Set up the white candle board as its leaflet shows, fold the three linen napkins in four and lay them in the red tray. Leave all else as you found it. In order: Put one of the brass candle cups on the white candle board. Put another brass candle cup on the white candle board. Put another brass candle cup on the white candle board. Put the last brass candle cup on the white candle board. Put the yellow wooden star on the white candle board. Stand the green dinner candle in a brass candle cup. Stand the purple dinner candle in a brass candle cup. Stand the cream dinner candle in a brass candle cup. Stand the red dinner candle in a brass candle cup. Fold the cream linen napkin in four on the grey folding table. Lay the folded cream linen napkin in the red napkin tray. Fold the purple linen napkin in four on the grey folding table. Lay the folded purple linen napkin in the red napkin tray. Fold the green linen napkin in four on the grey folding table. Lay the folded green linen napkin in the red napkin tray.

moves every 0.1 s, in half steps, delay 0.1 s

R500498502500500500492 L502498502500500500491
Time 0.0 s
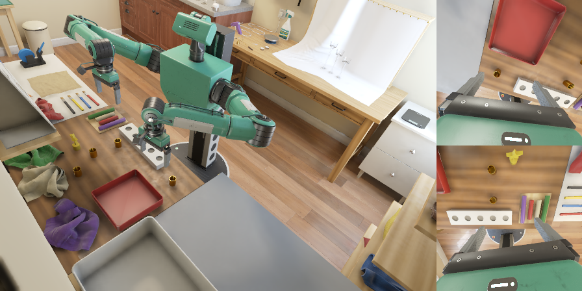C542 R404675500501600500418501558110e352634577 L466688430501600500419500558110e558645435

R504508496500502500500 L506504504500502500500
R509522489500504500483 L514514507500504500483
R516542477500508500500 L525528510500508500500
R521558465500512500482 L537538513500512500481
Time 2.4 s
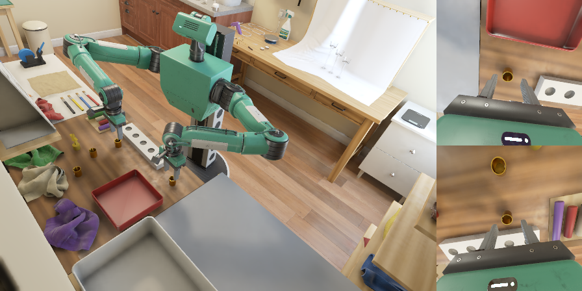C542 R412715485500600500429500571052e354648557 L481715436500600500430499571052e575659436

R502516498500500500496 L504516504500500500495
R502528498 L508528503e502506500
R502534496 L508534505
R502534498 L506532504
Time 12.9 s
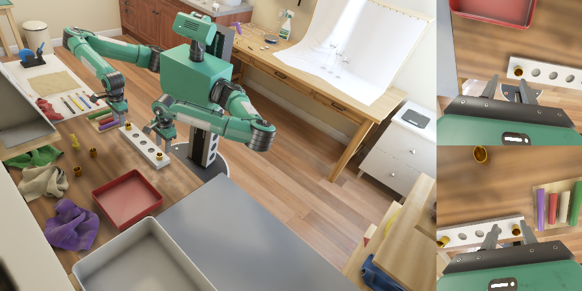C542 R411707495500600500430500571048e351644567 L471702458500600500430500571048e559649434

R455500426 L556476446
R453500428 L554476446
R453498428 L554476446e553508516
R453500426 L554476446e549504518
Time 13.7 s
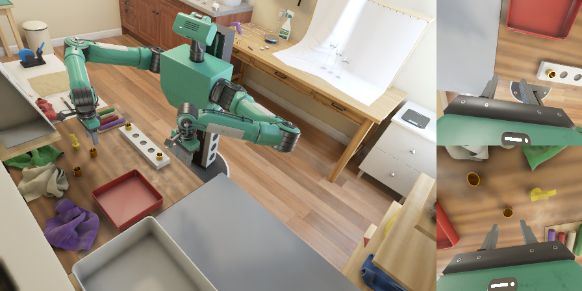C542 R392712465500600501430500571048e357651551 L495692433500600500430500571048e586654442

R496526498 L517490485
R500512504 L508494495
R500502504
hold
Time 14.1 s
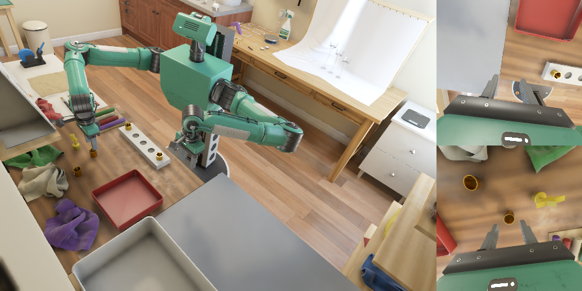C542 R391715464500600501430500571048e356653551 L497691430500600500430500571048e588654443

hold
R500508502
R500516502500500500497
R500528502
R498534500e500512494
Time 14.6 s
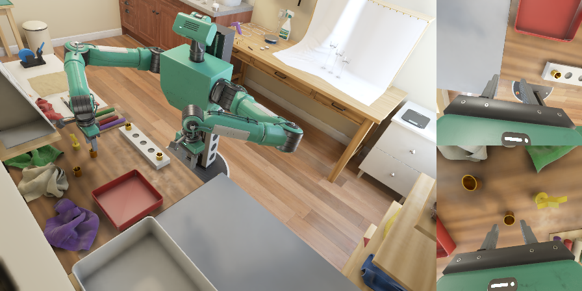C542 R391717464500600501430500571047e356654550 L497691430500600500430500571048e588654443

R498534500
R500528502
R500522504
R500514502
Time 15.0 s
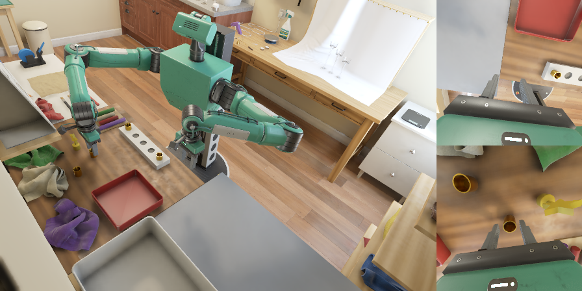C542 R391725464500600501430500571045e356657549 L497691430500600500430500571048e588654443

R500506502
hold
hold
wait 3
R498498504
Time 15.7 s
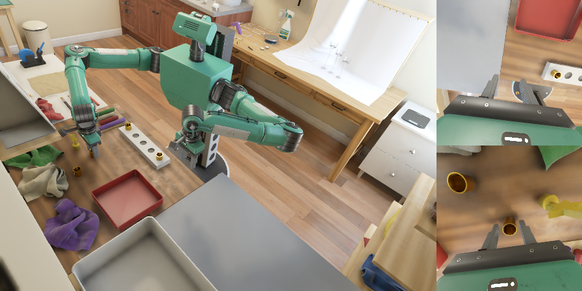C542 R391727464500600501430500571045e356658549 L497691430500600500430500571048e588654443

hold
hold
hold
R500498502500500500494
hold
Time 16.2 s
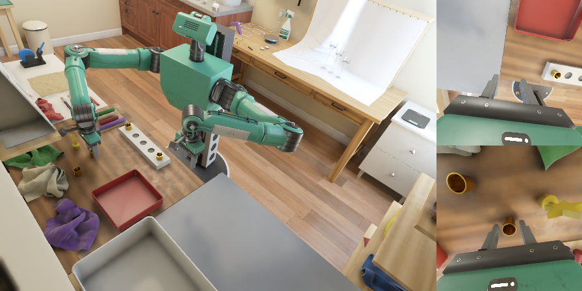C542 R390727464500600501430500571045e356658550 L497691430500600500430500571048e588654443

R500498502498500500494
hold
R500498502500500500494
hold
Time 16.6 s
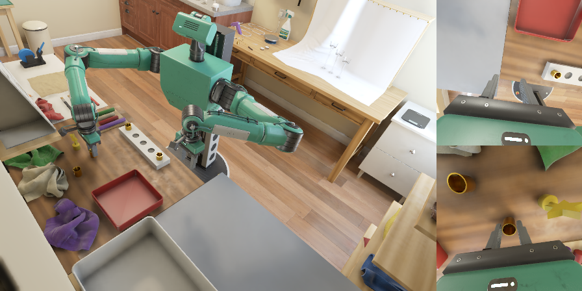C542 R390727464500600500430500571033e356658550 L497691430500600500430500571048e588654443

R500498502500500500494
hold
hold
hold
R500484504
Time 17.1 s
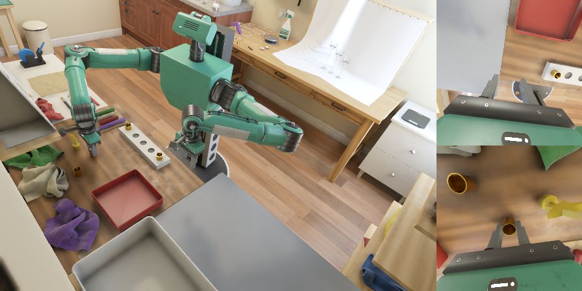C542 R390727464500600500430500571029e356658550 L497691430500600500430500571048e588654443

R502466504
R502446504
R506434506
R519436519
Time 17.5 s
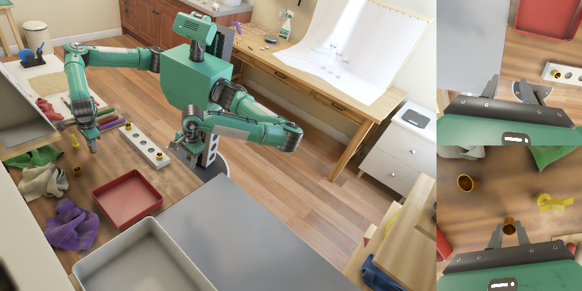C542 R391718464500600500430500571029e356655550 L497691430500600500430500571048e588654443

R536450533
R547470544
R554488550e499482512
R558496552
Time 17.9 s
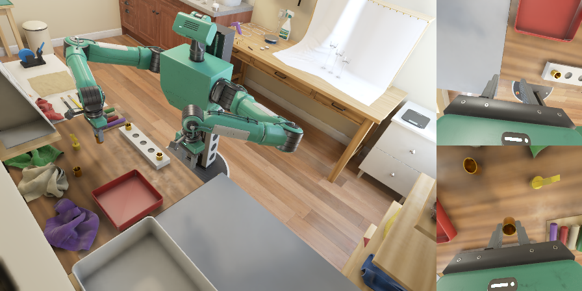C542 R399710471500600500430500571029e356650553 L497691430500600500430500571048e588654443

R558498554
R558498554500500500500
R558498552
R558498552
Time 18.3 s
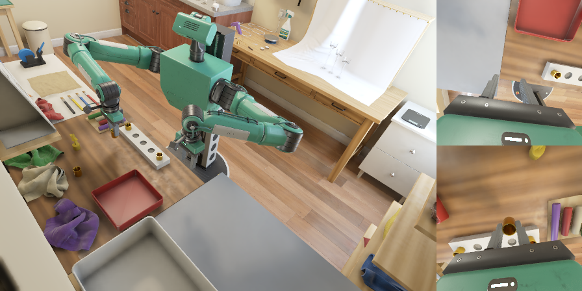C542 R413709482500600500430500571029e355647556 L497691430500600500430500571048e588654443

R558500552e506486496
R558500552
R554504550
R539522537
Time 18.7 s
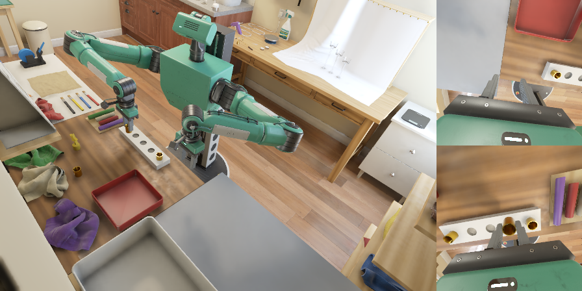C542 R426710493500600500430500571029e356644555 L497691430500600500430500571048e588654443

R520536522
R507534509
R502524504
hold
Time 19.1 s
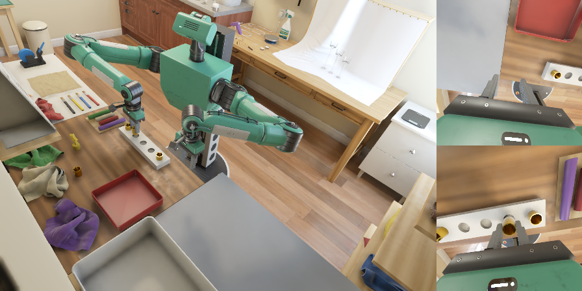C542 R430717497500600500430500571029e357646553 L497691430500600500430500571048e588654443

R500500504
R500498502
hold
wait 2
R500500502
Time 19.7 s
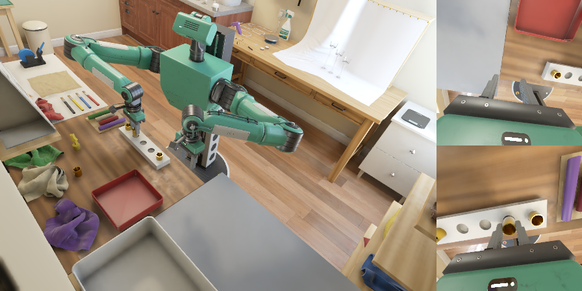C542 R430718497500600500430500571029e357647553 L497691430500600500430500571048e588654443

R500504502
R500508502
R500510502
R500510504
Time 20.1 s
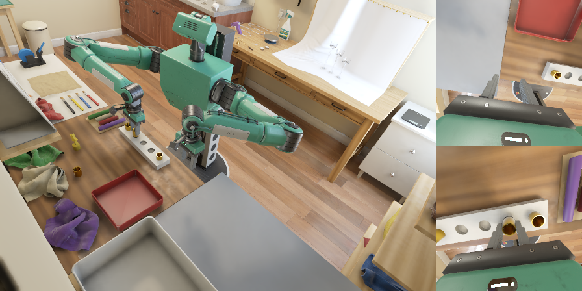C542 R430719497500600500430500571029e357648552 L497691430500600500430500571048e588654443

R500510504
R500508502
R500508502e504498496
R500510502e502498498
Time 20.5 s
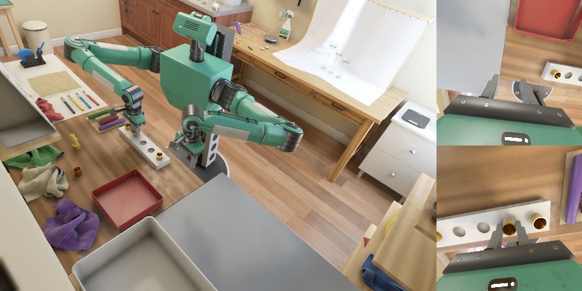C542 R430722497500600500430500571029e357649552 L497691430500600500430500571048e588654443

R500508502e500504498
R500498502
hold
hold
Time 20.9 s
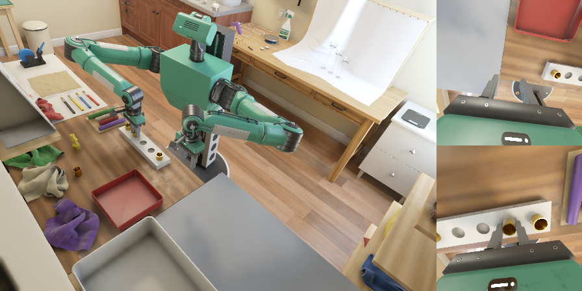C542 R430722497500600500430500571029e357649552 L497691430500600500430500571048e588654443

hold
R500498504
hold
R500498502500500500517
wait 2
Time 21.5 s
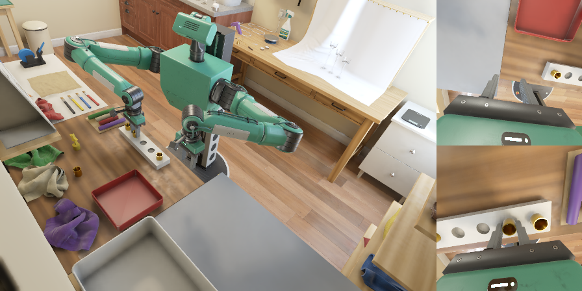C542 R430722497500600500430500571041e357649552 L497691430500600500430500571048e588654443

hold
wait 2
R500482504
R498460502
R494440498
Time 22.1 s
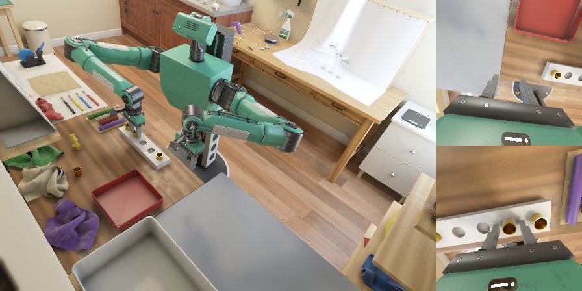C542 R430721497500600500430500571046e357648552 L497691430500600500430500571048e588654443

R489430487
R473446464
R456470443e504496496
R447490430e505504488
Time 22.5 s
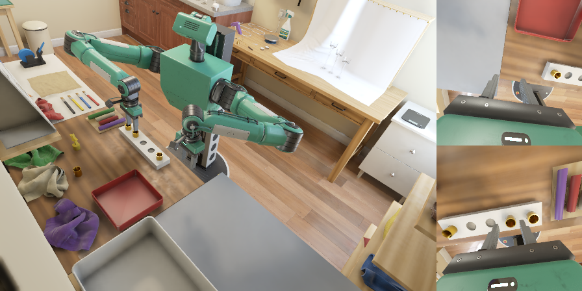C542 R427708493500600500430500571046e357643554 L497691431500600500430500571048e588654443

R445496428
R445498428
R445500428
R445498428
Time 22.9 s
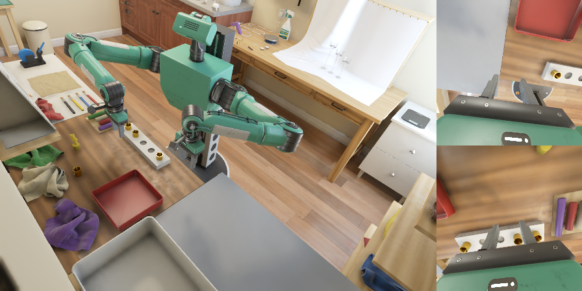C542 R415707477500600501430500571046e359645551 L497691430500600500430500571048e588654443

R445498428e516512471
R447498428e520510467
R447500428e525512462
R445500428
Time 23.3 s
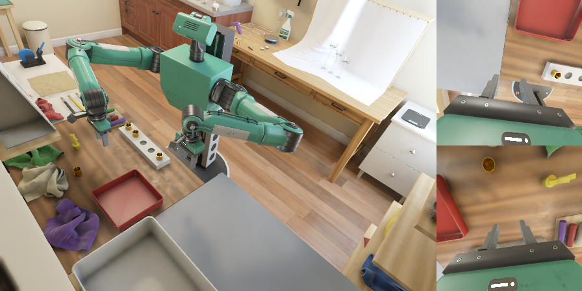C542 R403707460500600501430500571046e362648544 L497691430500600500430500571048e588654443

R445498428
R445498428
R449502430
R460520447
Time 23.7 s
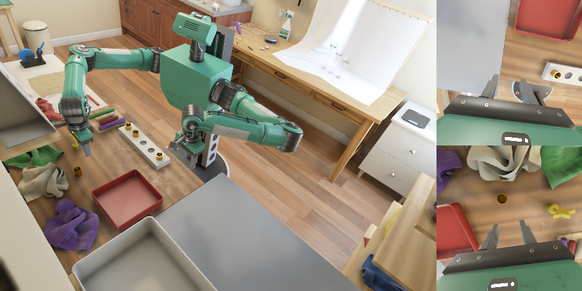C542 R390707444500600501430499571046e369651535 L497691430500600500430500571048e588654443

R474536466
R487536485498500500500
R496526498
R500514504
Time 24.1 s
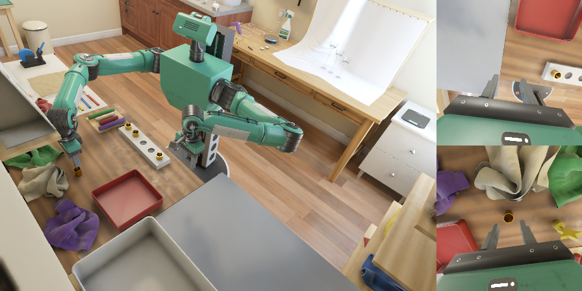C542 R384713435500600501430500571046e374656528 L497691430500600500430500571048e588654443

hold
hold
R502506502
R502516502
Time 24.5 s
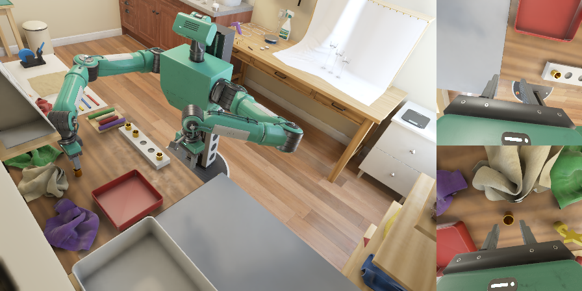C542 R384715435500600500430500571046e374658529 L497691430500600500430500571048e588654443

R502528502
R500534502
R500534502
R500528502
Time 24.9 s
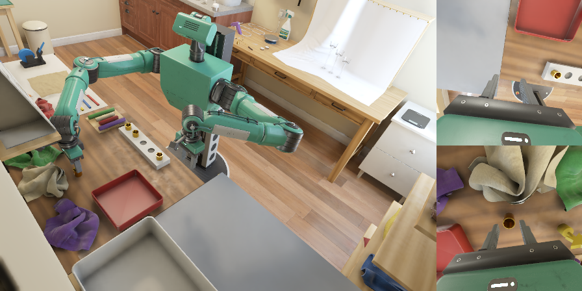C542 R384721435500600500430500571046e373661528 L497691430500600500430500571048e588654443

R502520504
R500514504
hold
R500500502
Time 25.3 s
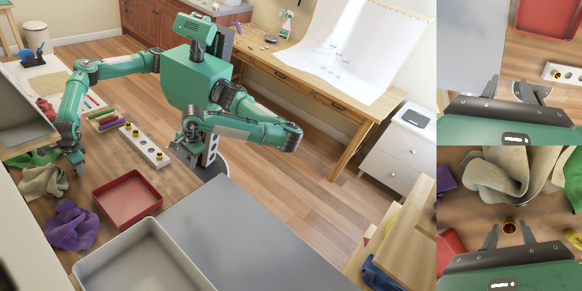C542 R385727435500600500430500571046e373663528 L497691430500600500430500571048e588654443

hold
hold
R500498504500500500494
hold
hold
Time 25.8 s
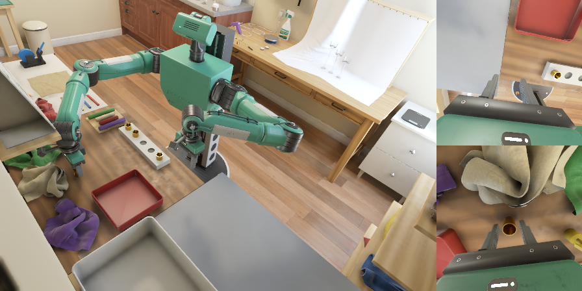C542 R385727435500600500430500571045e373663528 L497691430500600500430500571048e588654443

R500498502498500500494
hold
R500498502500500500494
hold
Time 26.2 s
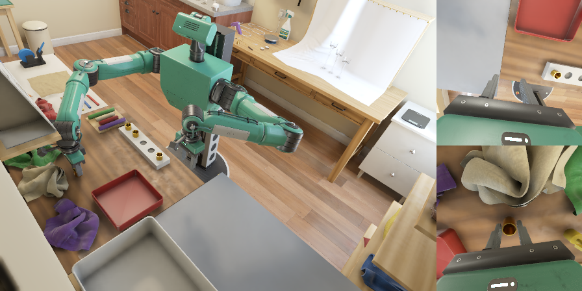C542 R385727435500600500430500571034e373663528 L497691430500600500430500571048e588654443

R500498502500500500494
hold
hold
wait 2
R500482504
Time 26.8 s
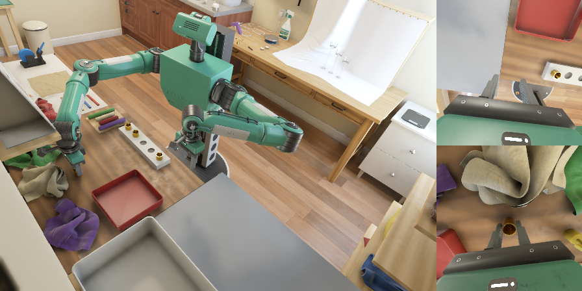C542 R385727435500600500430500571029e373663528 L497691430500600500430500571048e588654443

R500464504
R502444504
R506434506
R521436516e504462506
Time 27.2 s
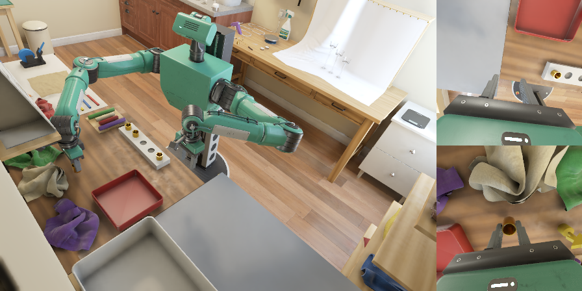C542 R385718435500600500430500571029e373660528 L497691430500600500430500571048e588654443

R542450529
R557468538
R563488541
R565498543
